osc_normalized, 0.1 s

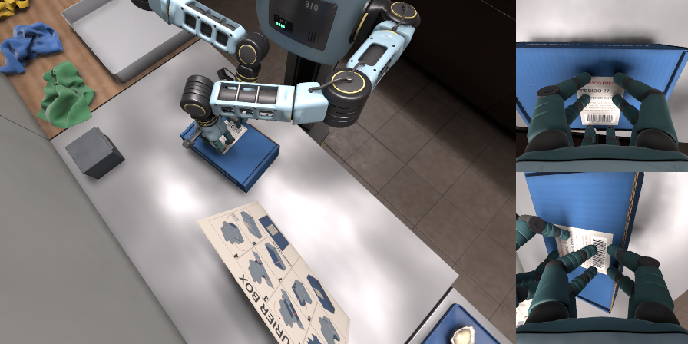R 404 -26 927, 41 -4 -91, -91 3 -41, 12, tips 19 -14 131, 19 14 131, -19 14 131, -19 -15 131. L 497 -37 920, 1 0 -100, -9 -100 0, 29, tips 18 23 131, 19 -22 131, -19 -25 131, -19 24 132. Base. Camera 680 253 1577, -24 -19 -95, -55 83 -2

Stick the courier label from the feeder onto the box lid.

[-0.088, 0.026, 0.083, -0.003, -0.027, -0.001, 0.77, 0.000, 0.000, 0.000, 0.000, 0.000, 0.000, 0.000, 0.000, 0.000, 0.000, 0.000, 0.000, -0.033, 0.002, 0.011, 0.000, 0.000, 0.000, 0.34, 0.000, 0.000, 0.000, 0.000, -0.007, 0.005, 0.000, 0.000, 0.000, 0.000, -0.003, -0.006, 0.000, 0.000, 0.000]
